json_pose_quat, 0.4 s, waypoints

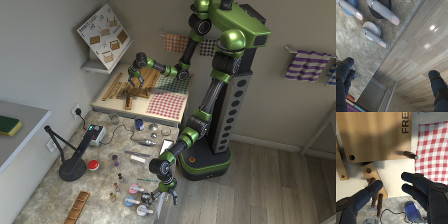R 541 -179 143, -7 3 -100, -89 44 8, 32, tips 0 -25 145, 12 24 147, -12 24 147. L 532 686 73, 33 34 -88, -94 6 -33, 126, tips 0 75 145, 12 -74 147, -12 -74 147. Base. Camera 603 1122 1219, -15 -67 -73, -98 22 0
{"right": {"position": [0.541, -0.179, 0.143], "rotation": [0.020, 0.528, -0.849, -0.033], "gripper": 0.032, "thumb": [0.000, -0.025, 0.145], "index": [0.012, 0.024, 0.147], "middle": [-0.012, 0.024, 0.147]}, "left": {"position": [0.532, 0.686, 0.073], "rotation": [0.247, -0.685, 0.686, 0.004], "gripper": 0.126, "thumb": [0.000, 0.075, 0.145], "index": [0.012, -0.074, 0.147], "middle": [-0.012, -0.074, 0.147]}, "base": [0.000, 0.000, 0.000]}

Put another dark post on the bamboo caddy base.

{"right": {"position": [0.613, -0.170, 0.124], "rotation": [0.002, 0.577, -0.816, -0.003], "gripper": 0.030, "thumb": [0.000, -0.023, 0.145], "index": [0.012, 0.023, 0.146], "middle": [-0.012, 0.022, 0.146]}}
